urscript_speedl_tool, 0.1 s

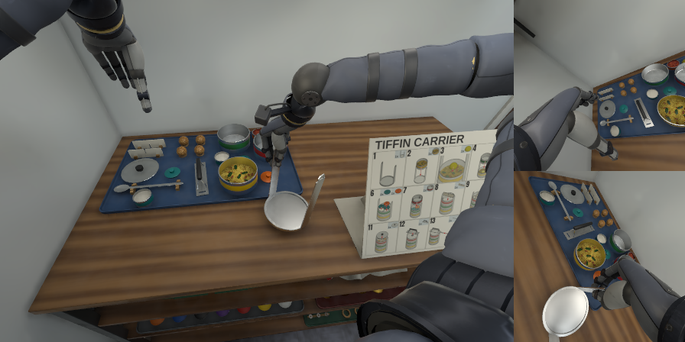R 50 377 420, 13 97 -18, -59 22 78, 0, tips 15 41 123, 24 53 125, 6 54 125, -10 43 56, -22 41 51. L -222 191 413, 0 100 0, 44 0 -90, 96, tips 15 12 123, 21 -106 124, 4 -106 125, -13 -107 122, -28 -104 102. Head -26 44. Camera 549, 0 70 72, 100 0 0

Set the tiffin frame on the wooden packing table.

speedl(in_tool([0.115, -0.017, 0.007, -0.01, -0.15, -0.62]), a=5) # right
rq_move(254) # right
set_thumb([0.000, 0.000, 0.000]) # right
set_index([0.000, 0.000, 0.000]) # right
set_middle([0.000, 0.000, 0.000]) # right
set_ring([0.000, 0.000, 0.000]) # right
set_little([0.000, 0.000, 0.000]) # right
speedl(in_tool([0.000, 0.000, 0.000, 0.00, 0.00, 0.00]), a=5) # left
rq_move(0) # left
set_thumb([0.000, 0.000, 0.000]) # left
set_index([0.000, 0.000, 0.000]) # left
set_middle([0.000, 0.000, 0.000]) # left
set_ring([0.000, 0.000, 0.000]) # left
set_little([0.000, 0.000, 0.000]) # left
set_head([0.00, 0.00])
